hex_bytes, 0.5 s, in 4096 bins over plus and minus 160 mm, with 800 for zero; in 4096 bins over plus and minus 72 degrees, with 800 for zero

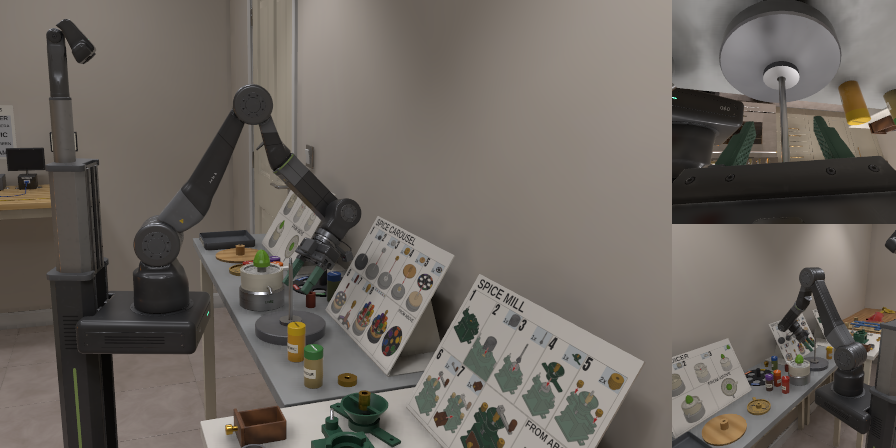R -90 517 1554, -52 74 -42, 63 1 -77, 70. Camera 641, 0 22 97, 100 -2 0

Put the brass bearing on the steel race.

3939E23ED7A1808793798
